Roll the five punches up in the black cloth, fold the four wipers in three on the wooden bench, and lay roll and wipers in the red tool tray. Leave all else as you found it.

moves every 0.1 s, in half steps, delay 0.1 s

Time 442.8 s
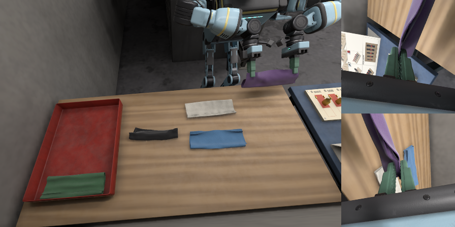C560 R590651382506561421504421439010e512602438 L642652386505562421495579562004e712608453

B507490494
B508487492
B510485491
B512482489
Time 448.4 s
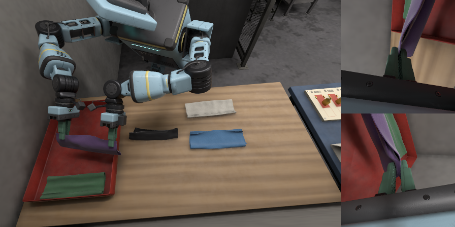C560 R383651307488558420491419442010e357613420 L435653299488559420509581558003e518612350

R434504441496480500500 L437504479496480500500
R435504445494482500500 L437506480496482500500
R441506449494484500500 L444508482494484500500
R449508453494486500500 L448508481494486500500
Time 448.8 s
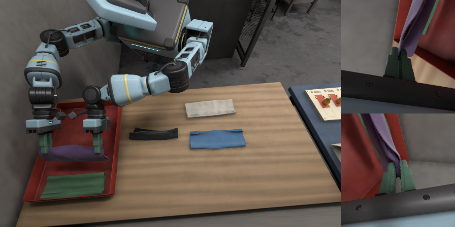C560 R369652294500556417500417444010e359621415 L422654294500557418500582557003e497616354

R462516461494490502500 L463516480494490500500
R480528469494496502500 L482526479494496500500
R495542476494500500500 L495542481494500500500
R502558482 L500560483496500500500
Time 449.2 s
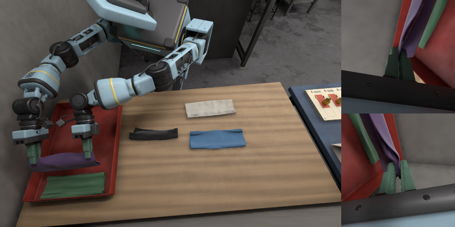C560 R361656285507553415504415447010e367631408 L414658289507553415496585553003e483622361

R500562489496500501500 L500562487496500500500
R500554494 L499552492
R499532496 L500532496
R501512497
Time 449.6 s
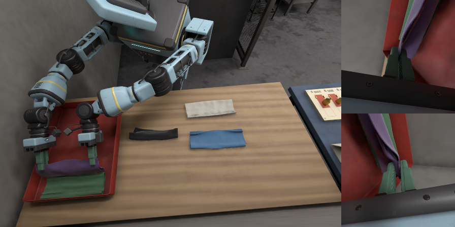C560 R361669282507550414504414450010e370639406 L414670286507550414496586550003e481630361

L503502501
hold
hold
hold
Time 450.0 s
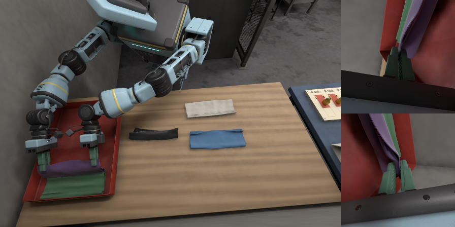C560 R361670282507550414504414450010e371640405 L414672286507550414496586550003e481631360

hold
R501508502 L498508501
R500516504502500499500 L499518503503500501500
R499522509506500500500 L499522509506500500500
R499520515511500500500 L499518515511500500500
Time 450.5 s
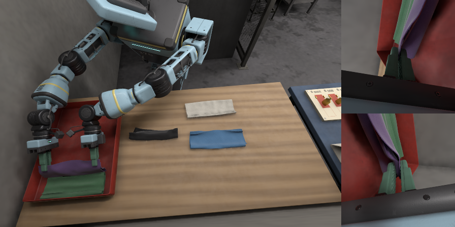C560 R361673283507551414504414449010e371641405 L414674287507552415496586551003e481632361

R498516524513500501500 L498516524513500501500
R497512531513500501500 L498514530513500501500
R497514533513500500500 L497514533513500501500
R497516531513500500500 L497516531513500501500
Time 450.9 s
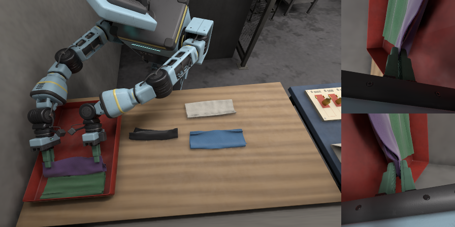C560 R361676288506559420505419441010e366639408 L413677292506559420495580559003e482632360

R497520527513500501500 L499518526513498500500
R498520522513500501500 L499520522511500500500
R498520518511500500500 L498522518509500501500
R500520513508498499500 L500522511509500501500
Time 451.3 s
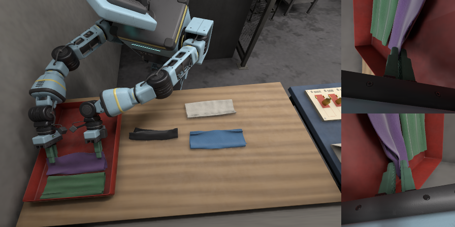C560 R360680294506567426505425434010e362638411 L413681298506566425495575566003e483632359

R501518508506498500500 L498520507507500502500
R501514504 L501514504504500500500
R501508502 L501508502
hold
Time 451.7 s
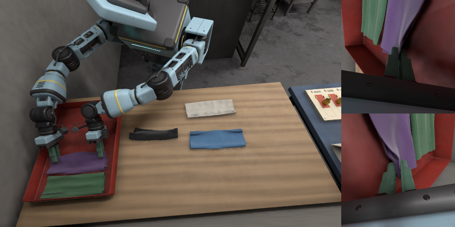C560 R360684295506569428506428431010e362639411 L413685299506569428495572569003e483634359

hold
hold
R501500497500502500511 L499498498500500500519
R500498496 L500496496
R500496494 L500496496
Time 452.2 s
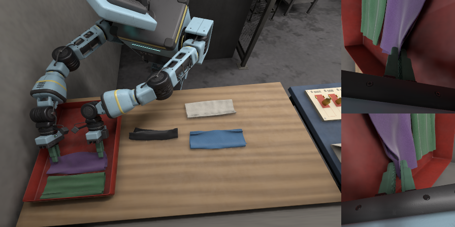C560 R360684295506569428505428431015e362639411 L413685299506569428495572569009e483634359

R500498496 L500498496
hold
R499498498
hold
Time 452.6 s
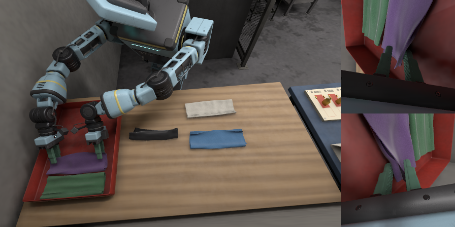C560 R360683294506569428505428431021e363639410 L413685298506569428495572569022e483634359

hold
hold
hold
R498498518 L500498517
R498494535e457476533 L498494535
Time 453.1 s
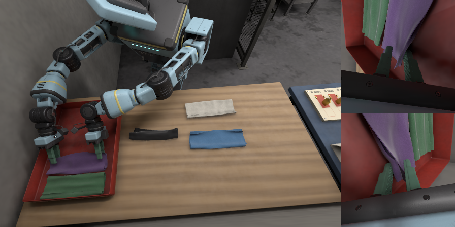C560 R361683295506569428505428431021e363639410 L413685299506569428495572569022e483634359

R495482544 L497482544
R498470546 L496470546
R497456539 L499456539
R500442528 L500442528
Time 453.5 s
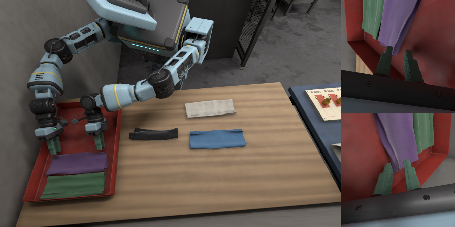C560 R360678304505569428505428431021e354633419 L412680308506569428495572569022e484630358

R501436515 L501438515
R501438504e498484505 L503440503e504460505
R504446499e506472498 L503444497e503474503
R503452497 L502450495e501476504
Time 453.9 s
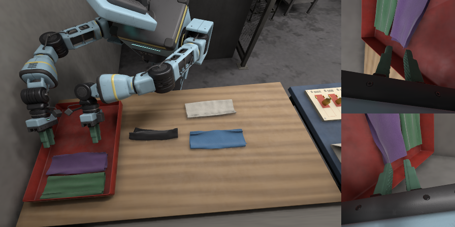C560 R360665307506569428505428431021e350627423 L413666311506569428495572569022e486622359

R504458494 L504460494e501476504
R502472495 L502470495e501480504
R499488496 L500488496
hold
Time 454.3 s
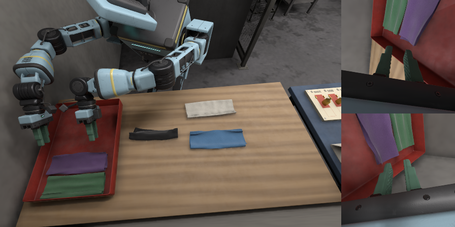C560 R361657306506569428505428431021e352621422 L413658310506569428494572569022e486618360

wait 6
L502502499
hold
L500500500
hold
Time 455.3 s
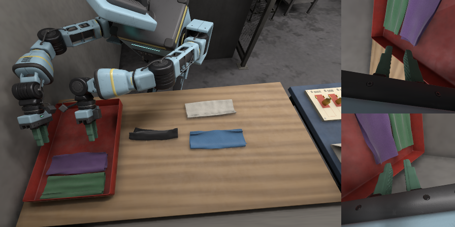C560 R360657306506569428505428431021e352621422 L413658309506569428495572569022e486617360

B498502502
B492506509
B484511518
B475516527
B467521535
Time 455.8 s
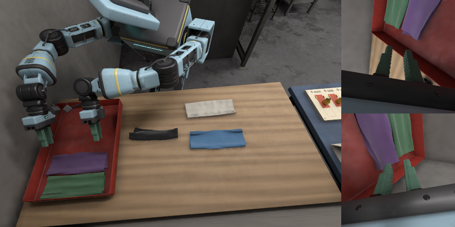C560 R368658304508569428507428431021e357621421 L421659310508569428493572569022e493617362

B461526542
B456529548
B452531552
B449532554
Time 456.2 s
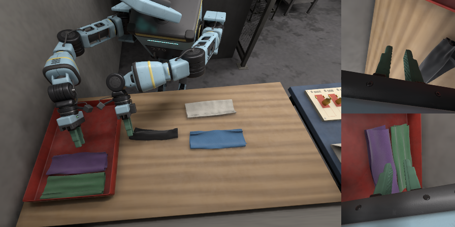C560 R406657304517569430515428433021e381621417 L457659315517569430484572568022e522617376

B449532555
B450531554
R500500500 B452530552
B456528548
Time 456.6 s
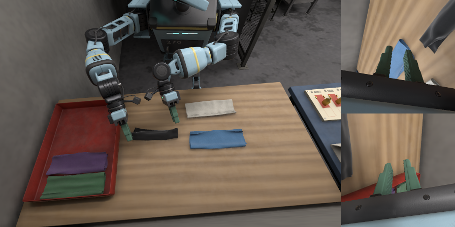C560 R456657310528569434527428436021e412621418 L505658330528569434473572564022e559617401

B461525542
B468521536
B475517528
B483512519
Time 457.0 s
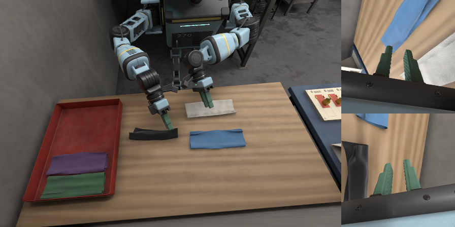C560 R495657321536569438535428440021e437621422 L541658348536569438465572560022e584617424

B492506509
hold
hold
hold
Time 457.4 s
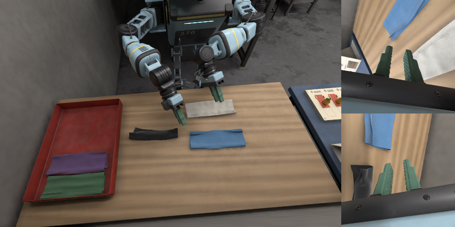C560 R505657325539569439537428442021e443621423 L550658353539569439463572558022e591617431

hold
hold
hold
hold
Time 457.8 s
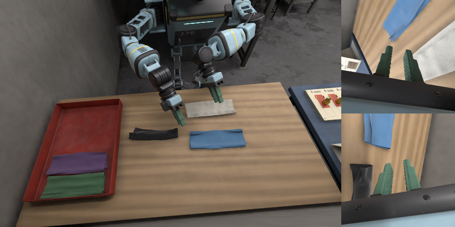C560 R505657324539569439537428442021e443621423 L549658352539569439463572558022e590617431

R507504512500506500478 L513504501500508500478
R513508529500514500500 L527508505500514500500
R520512544500522500500 L541512508500520500500
R524518553500526500500 L545518511500526500500
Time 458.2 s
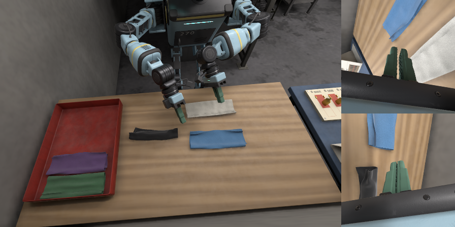C560 R507658328534569436532428439000e442619424 L553660353534569437467572561000e596617431

R525524555500526500500 L545526513500526500500
R523528556502526499500 L542530515503526501500
R521532556502524499500 L535532515503524501500
R520536554500522500500 L530534517500520500500
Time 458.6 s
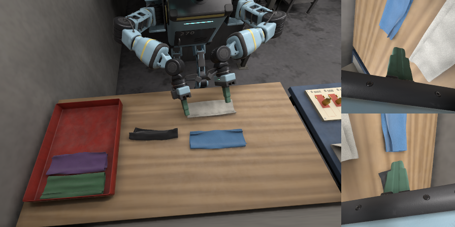C560 R512664341521569431520428434000e441614426 L563665356521570431480572567000e615618433

R518542553500520500500 L526542518500518500500
R515548552502518499500e514506493 L524546519500518500500
R513548546502516499500e516508492 L520548520500516500500
R511542541500512500500e516510492 L513542519500512500500
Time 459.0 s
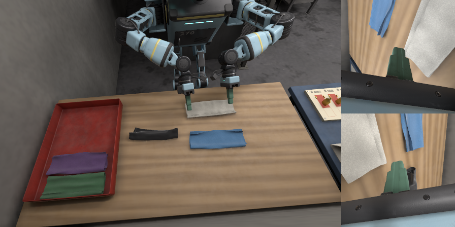C560 R515673352511569429510428431000e443614425 L568674360511569429489572569000e627622436

R507536531500508500500 L510536516500508500500
R504526522500506500500 L506526511500506500500
R502516512 L502516506
hold
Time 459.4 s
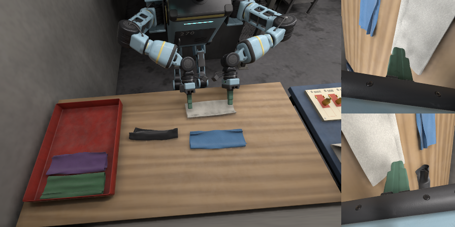C560 R517680359507569428506428431000e445616423 L570681363507569428494572569000e633626438

hold
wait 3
L499498498
hold
hold
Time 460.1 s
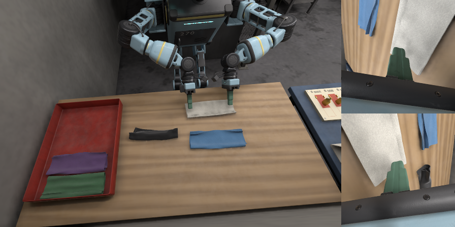C560 R517680359507569428506428431000e446617423 L570681363507570428494572569000e633626438

hold
R500512500500502500500 L500512500500502500500
R500524500 L500524500
R500530500 L502530499
R500528500500502500500 L500526500500502500500
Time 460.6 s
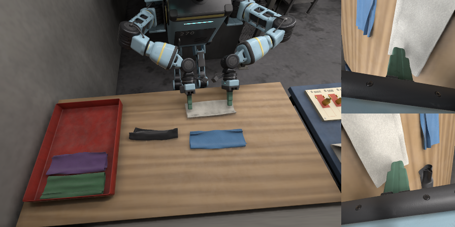C560 R517683359506569428506428431000e446618423 L570684363506570428494572569000e633628438

R500516500 L500516500
R501506502
hold
hold
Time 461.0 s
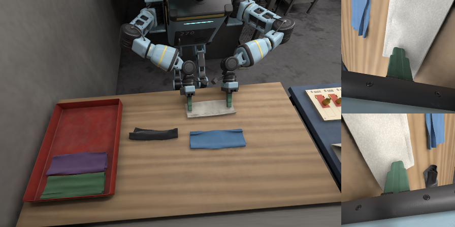C560 R517686359505569427505427432000e447620422 L570687363505569428495572569000e633630438

R498506518 L500504517e503492503
R496506536 L498504535
R494506553 L496504553
R494506566 L494504566
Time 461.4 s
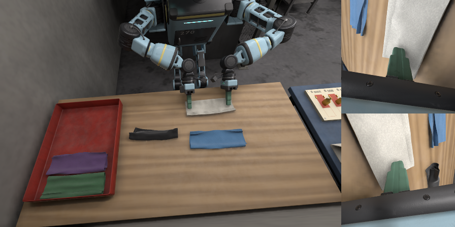C560 R517686363505569427505427432000e446619422 L570687368505569428495572569000e634629438

R495506572e488492507 L495504572
R492506571 L495504572e511496507
R492504571 L495504572e508490505
R494504570504500500500 L495504568
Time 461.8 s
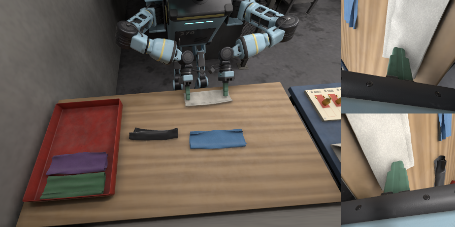C560 R516686379506568427505427432000e443618424 L569687383505569428495573569000e638628440

R495504555 L498504552
R496504536 L498504535
R496506518 L499504520
hold
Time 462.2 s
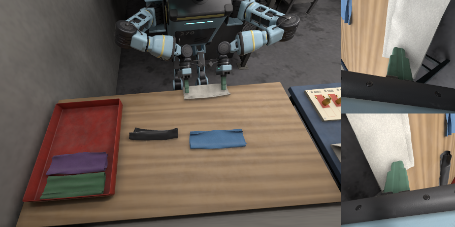C560 R515686389506569428505428431000e441618425 L568687393505569428495573569000e639628441

hold
hold
R497504510 L499504509
R498504518 L499504515
R499504513
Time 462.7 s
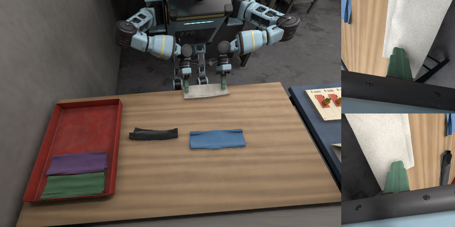C560 R515686390506569428505428431000e441618425 L568687394505569428495572569000e639628441

L500504504
hold
hold
R499490503 L500490500
R499476503500500500500 L499476503
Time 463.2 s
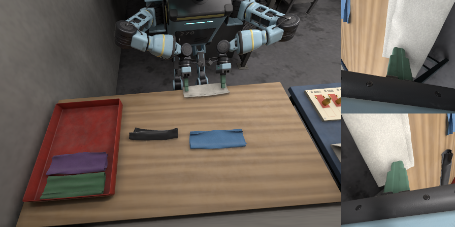C560 R515686391505569428505428431000e441618425 L568687396505569428495572569000e639628441

R499460509496500500500e497470510 L499460509496500500500
R499456520489500500500 L498456522489500500500
R498468535480500499500 L497468537480500499500
R497484544475500496500 L498484546474500499500e484500491
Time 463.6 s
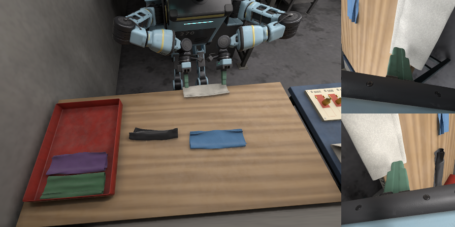C560 R514678393506566425505425434000e441613426 L568680398505567426495575566000e639625442

R497498537478500498500 L497500537478500498500
R498504524485502499500 L498504524485500499500
R498504511 L500504511
R500500504498500501500
